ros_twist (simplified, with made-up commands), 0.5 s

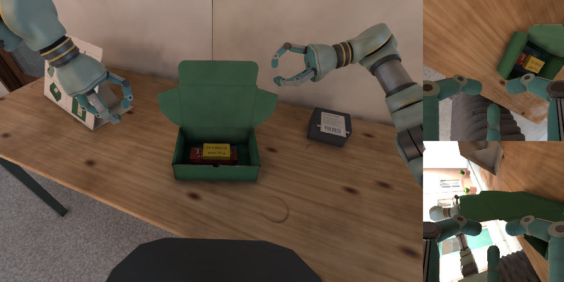R 632 -151 259, -1 94 -34, -50 -30 -81, 36, tips 0 -26 132, 22 13 133, -22 13 133. L 498 245 218, 7 -33 -94, 81 -52 25, 36, tips 0 27 133, 22 -13 133, -22 -13 133. Base. Head 2 45. Camera 109 4 521, 71 2 -71, 3 -100 0

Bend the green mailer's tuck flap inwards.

right_twist: {linear: {x: -0.001, y: 0.002, z: 0.001}, angular: {x: 0.00, y: 0.00, z: 0.00}}
right_gripper: {position: 0.036}
right_thumb: {thumb_x: 0.000, thumb_y: 0.000, thumb_z: 0.000}
right_index: {index_x: 0.000, index_y: 0.000, index_z: 0.000}
right_middle: {middle_x: 0.000, middle_y: 0.000, middle_z: 0.000}
left_twist: {linear: {x: 0.000, y: -0.001, z: 0.000}, angular: {x: 0.00, y: 0.00, z: 0.00}}
left_gripper: {position: 0.036}
left_thumb: {thumb_x: 0.000, thumb_y: 0.000, thumb_z: 0.000}
left_index: {index_x: 0.000, index_y: 0.000, index_z: 0.000}
left_middle: {middle_x: 0.000, middle_y: 0.000, middle_z: 0.000}
cmd_vel: {linear: {x: 0.000, y: 0.000}, angular: {z: 0.000}}
head: {pan: 0.00, tilt: 0.00}
